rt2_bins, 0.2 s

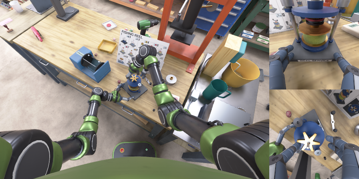R 572 -25 1057, 1 -3 -100, 29 -96 4, 70, tips 0 -45 145, 12 39 146, -12 45 146. L 532 42 934, 57 -69 -45, -79 -61 -7, 109, tips 0 63 146, 12 -63 147, -12 -63 147. Base. Camera 94 -2 1802, 46 -1 -89, -2 -100 0

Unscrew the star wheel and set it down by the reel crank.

0 128 127 128 128 128 128 110 128 131 128 128 128 128 128 124 129 128 128 128 128 128 128 32 128 128 128 128 128 128 128 128 128 128 128 128
